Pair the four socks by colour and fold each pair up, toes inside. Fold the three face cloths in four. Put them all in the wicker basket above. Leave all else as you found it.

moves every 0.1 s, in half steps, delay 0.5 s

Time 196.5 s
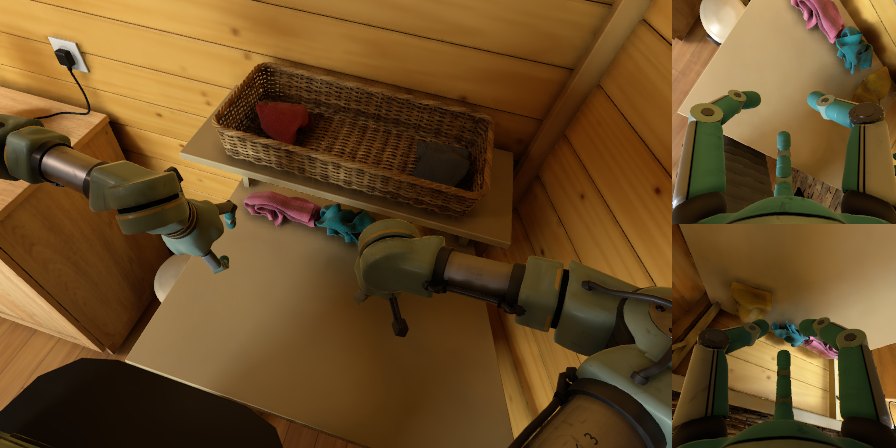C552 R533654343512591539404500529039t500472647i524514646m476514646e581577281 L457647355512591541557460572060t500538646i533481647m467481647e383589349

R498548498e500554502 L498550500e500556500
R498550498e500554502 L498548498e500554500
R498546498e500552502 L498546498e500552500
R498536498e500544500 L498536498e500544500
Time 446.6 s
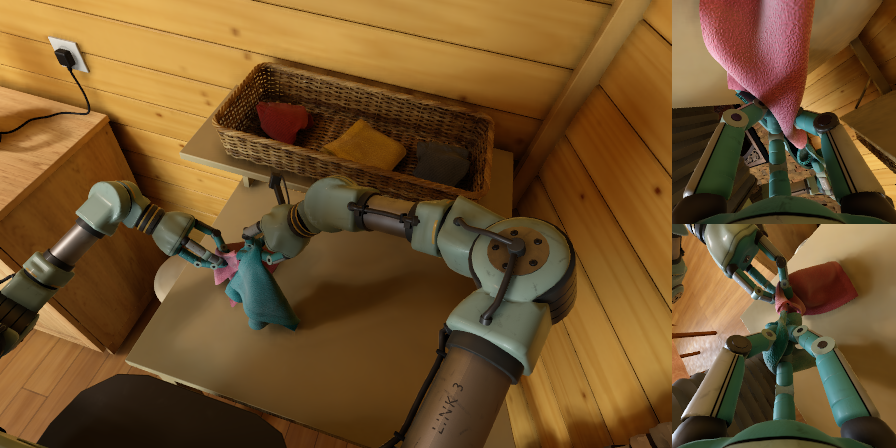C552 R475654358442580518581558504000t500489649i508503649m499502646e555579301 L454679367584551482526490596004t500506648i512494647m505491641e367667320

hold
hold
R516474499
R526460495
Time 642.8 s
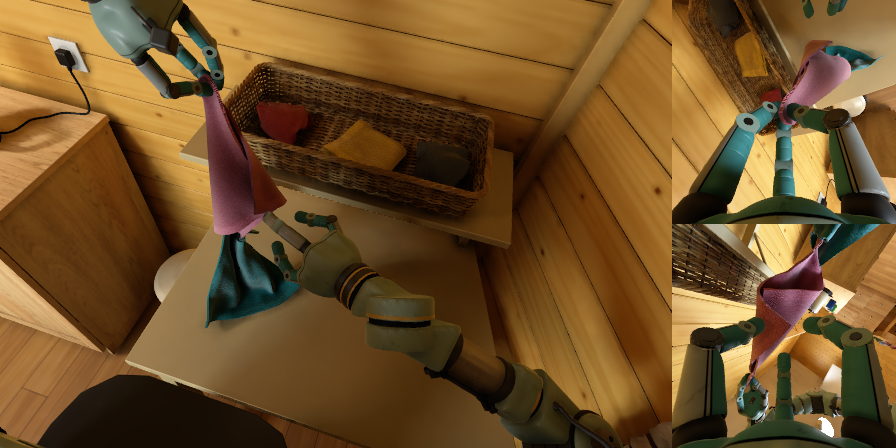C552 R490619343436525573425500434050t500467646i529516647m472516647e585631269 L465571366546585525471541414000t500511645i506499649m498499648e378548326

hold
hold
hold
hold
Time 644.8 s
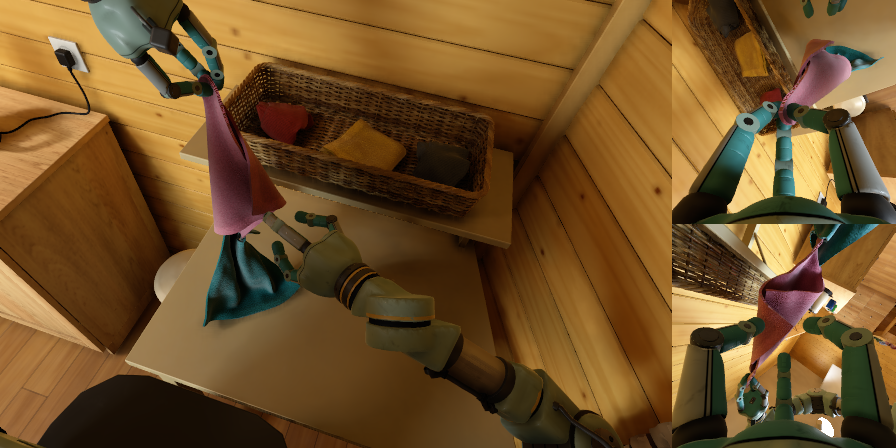C552 R490619343436525573425500434050t500467646i529516647m472516647e585631269 L465571366546585525471541414000t500511645i506499649m498499648e378548326

R498472498e498478502 L498472498e503476505
R498452498e498458502 L498452498e503458503
R498436498e499442504 L499436496e506446501
R499432496e499438504 L499432496e508442502
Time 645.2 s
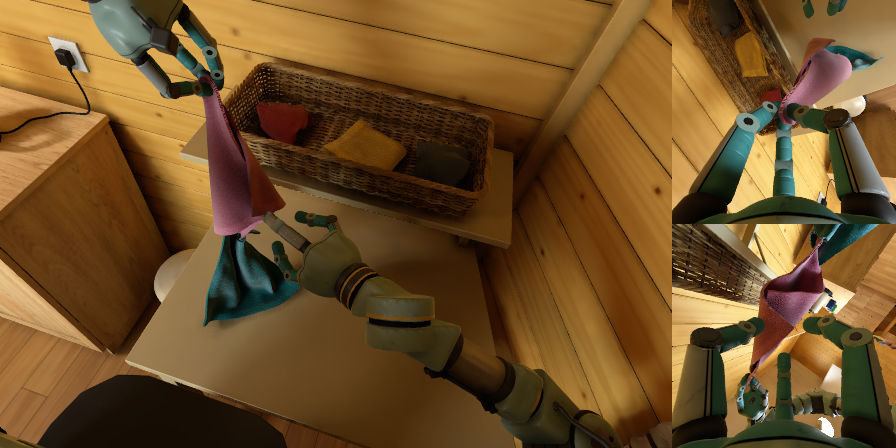C552 R490619343436525573425500434050t500467646i529516647m472516647e585631269 L465571366546585525471541414000t500511645i506499649m498499648e378548326

R498434498e499438504 L498434498e506444501
R498440498e500442502 L498440498e505446503
R498446498e500448500 L498446498e501450504
R498460498e499460496 L498460498e498456508
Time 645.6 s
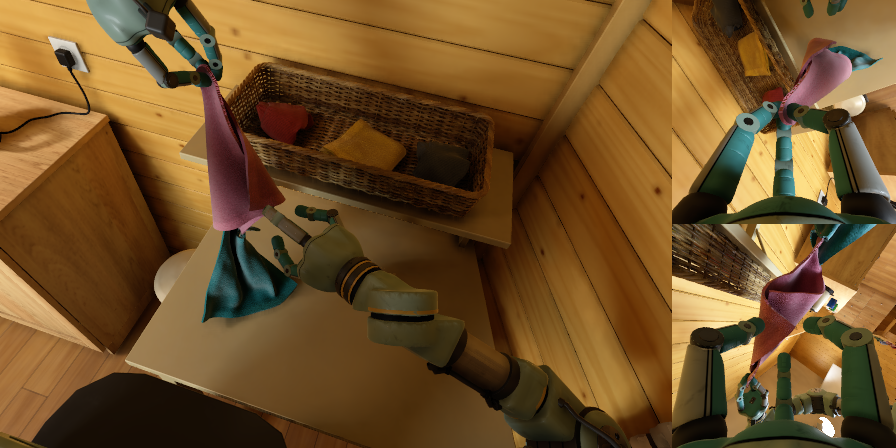C552 R490614343436525573425500434050t500467646i529516647m472516647e585628269 L465567366546585525471541414000t500511645i506499649m498499648e378545326

L498476498
hold
hold
hold
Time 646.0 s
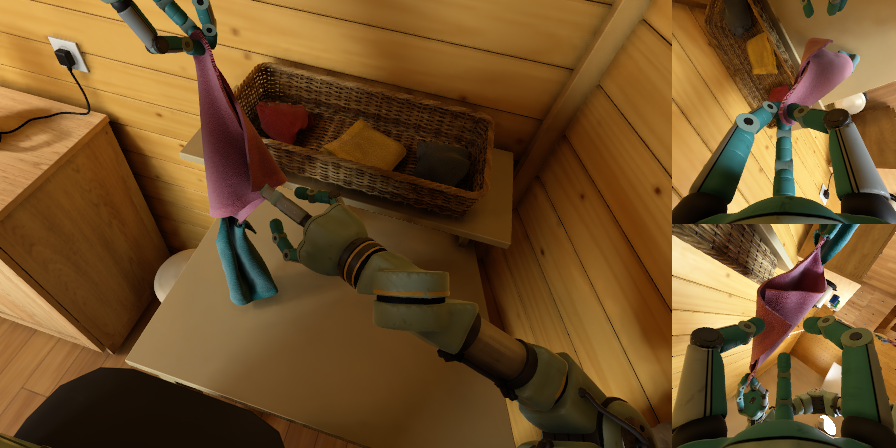C552 R490604343436525573425500434050t500467646i529516647m472516647e585617270 L465556366546585526471541414000t500511645i506499649m498499648e378535325

L498496498
R498494498
hold
hold
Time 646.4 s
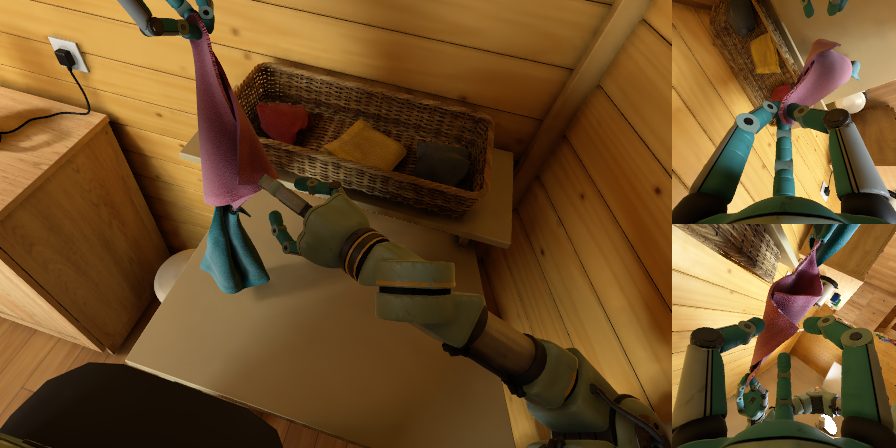C552 R490600343436525573425500434050t500467646i529516647m472516647e585612269 L465553366546585526471541414000t500511645i506499649m498499648e377529326

hold
hold
hold
hold
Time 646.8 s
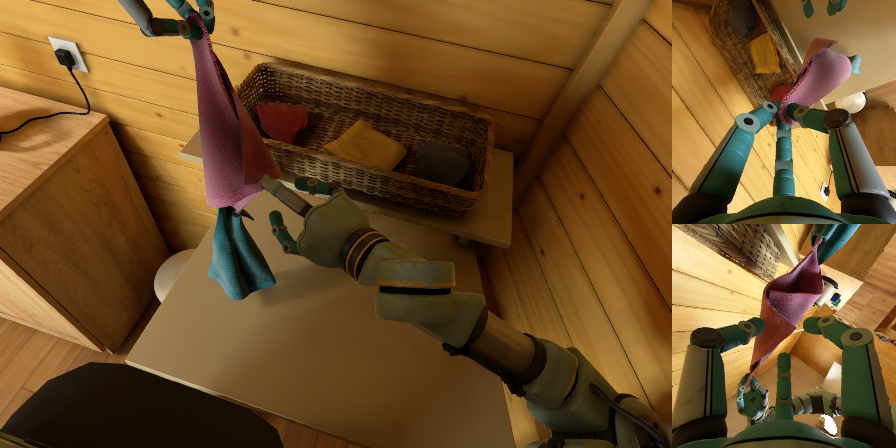C552 R490600343436525573425500434050t500467646i529516647m472516647e585612269 L465553366546585525471541414000t500511645i506499649m498499648e377529326

hold
hold
hold
hold
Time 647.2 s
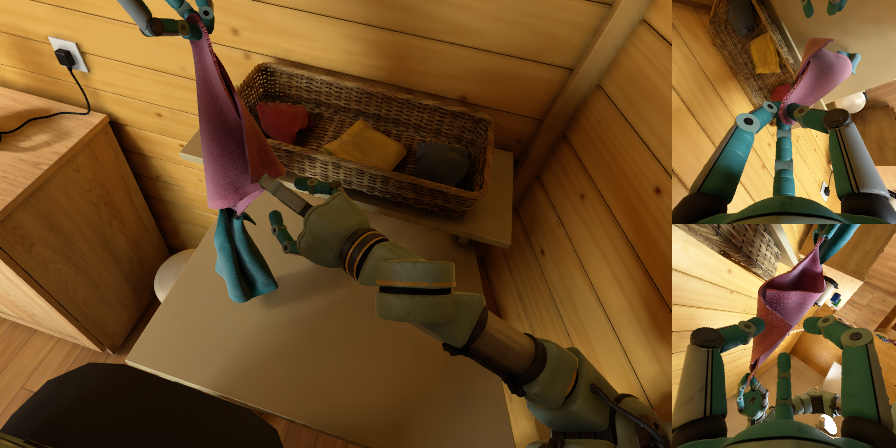C552 R490600343436525573425500434050t500467646i529516647m472516647e585612269 L465553366546585526471541414000t500511645i506499649m498499648e377529326

hold
hold
hold
hold
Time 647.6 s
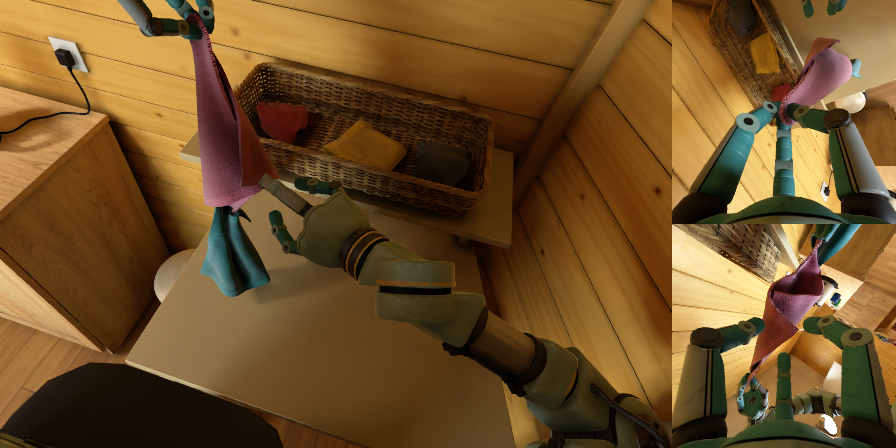C552 R490600343436525573425500434050t500467646i529516647m472516647e585612269 L465553366546585525471541414000t500511645i506499649m498499648e377529326

hold
hold
hold
hold
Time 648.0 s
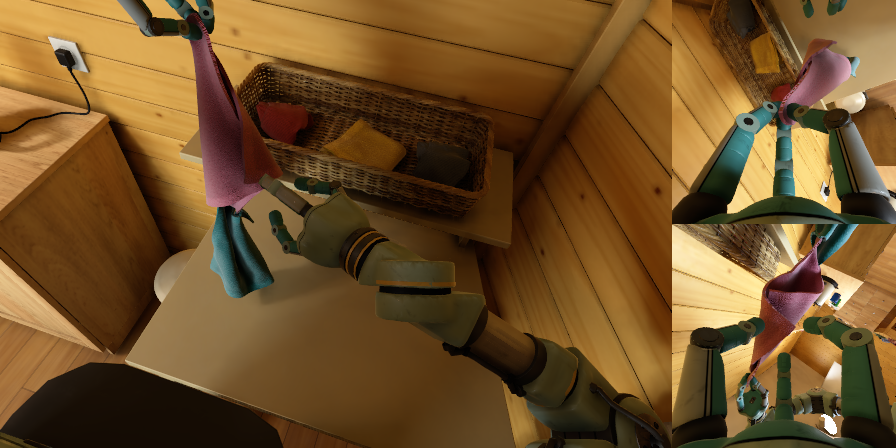C552 R490600343436525573425500434050t500467646i529516647m472516647e585612269 L465553366546585525471541414000t500511645i506499649m498499648e377529326

hold
hold
hold
hold
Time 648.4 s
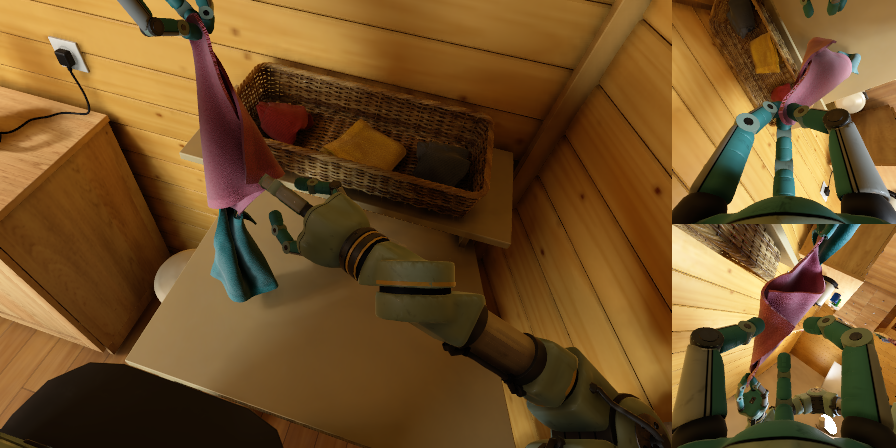C552 R490600343436525573425500434050t500467646i529516647m472516647e585612269 L465553366546585525471541414000t500511645i506499649m498499648e377529326

hold
hold
hold
hold
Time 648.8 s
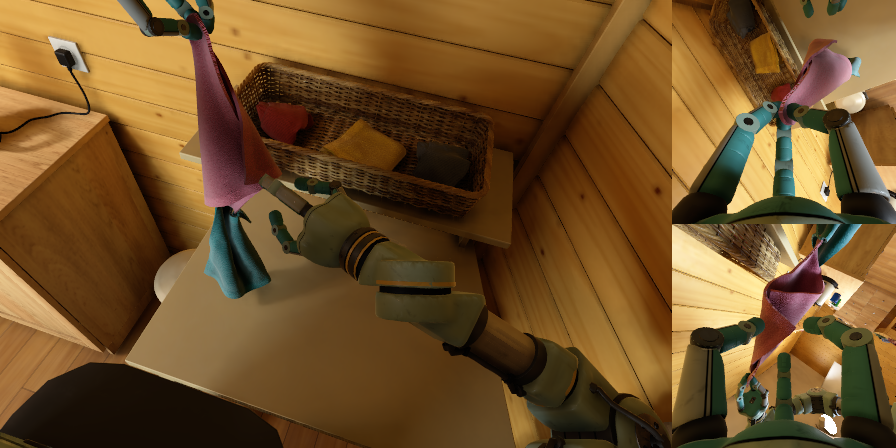C552 R490600343436525573425500434050t500467646i529516647m472516647e585612269 L465553366546585525471541414000t500511645i506499649m498499648e377529326

hold
hold
hold
hold
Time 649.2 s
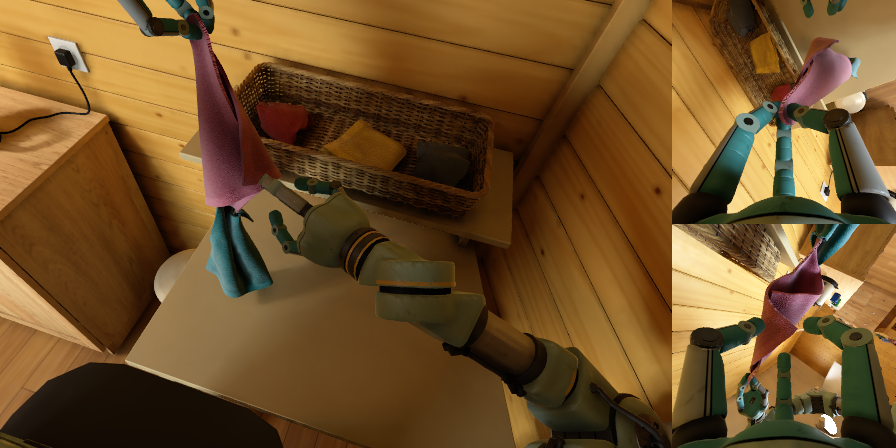C552 R490600343436525573425500434050t500467646i529516647m472516647e585612269 L465553366546585525471541414000t500511645i506499649m498499648e377529326

hold
hold
hold
hold
